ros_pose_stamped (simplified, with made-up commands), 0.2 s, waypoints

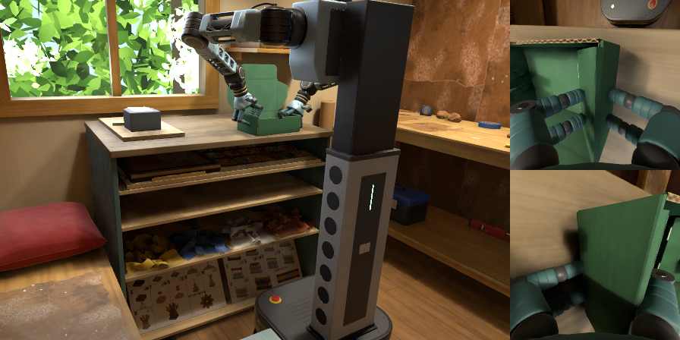R 488 -130 856, -4 56 -83, -7 83 56, 12, tips 19 -19 109, 19 9 106, -19 9 106, -19 -17 105. L 469 66 894, 4 -40 -91, -9 91 -40, 27, tips 19 24 115, 19 -19 113, -19 -19 113, -19 21 112. Base. Camera -917 883 1180, 82 -50 -29, -51 -86 4
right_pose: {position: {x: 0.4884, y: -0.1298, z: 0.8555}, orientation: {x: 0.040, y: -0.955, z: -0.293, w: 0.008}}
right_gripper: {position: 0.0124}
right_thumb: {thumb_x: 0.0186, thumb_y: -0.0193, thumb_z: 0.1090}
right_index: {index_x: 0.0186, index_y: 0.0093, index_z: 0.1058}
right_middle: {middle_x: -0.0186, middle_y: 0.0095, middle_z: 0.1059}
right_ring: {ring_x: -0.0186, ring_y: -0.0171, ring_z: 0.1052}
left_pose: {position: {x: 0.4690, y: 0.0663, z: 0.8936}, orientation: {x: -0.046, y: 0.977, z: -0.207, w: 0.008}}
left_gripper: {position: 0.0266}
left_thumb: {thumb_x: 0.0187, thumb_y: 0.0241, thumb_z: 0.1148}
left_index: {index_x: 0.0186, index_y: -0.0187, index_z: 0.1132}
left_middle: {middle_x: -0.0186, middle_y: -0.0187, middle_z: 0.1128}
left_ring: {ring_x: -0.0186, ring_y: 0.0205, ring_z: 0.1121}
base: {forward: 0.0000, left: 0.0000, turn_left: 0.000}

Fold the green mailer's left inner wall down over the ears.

right_pose: {position: {x: 0.4884, y: -0.1297, z: 0.8482}, orientation: {x: 0.041, y: -0.953, z: -0.301, w: 0.015}}
right_gripper: {position: 0.0005}
right_thumb: {thumb_x: 0.0186, thumb_y: -0.0188, thumb_z: 0.1089}
right_index: {index_x: 0.0186, index_y: 0.0044, index_z: 0.1021}
right_middle: {middle_x: -0.0186, middle_y: 0.0046, middle_z: 0.1021}
right_ring: {ring_x: -0.0186, ring_y: -0.0149, ring_z: 0.1075}
left_pose: {position: {x: 0.4709, y: 0.0654, z: 0.8766}, orientation: {x: -0.046, y: 0.981, z: -0.188, w: 0.006}}
left_gripper: {position: 0.0425}
left_thumb: {thumb_x: 0.0186, thumb_y: 0.0302, thumb_z: 0.1174}
left_index: {index_x: 0.0186, index_y: -0.0284, index_z: 0.1166}
left_middle: {middle_x: -0.0186, middle_y: -0.0282, middle_z: 0.1162}
left_ring: {ring_x: -0.0186, ring_y: 0.0278, ring_z: 0.1169}
base: {forward: 0.0000, left: -0.0001, turn_left: -0.001}
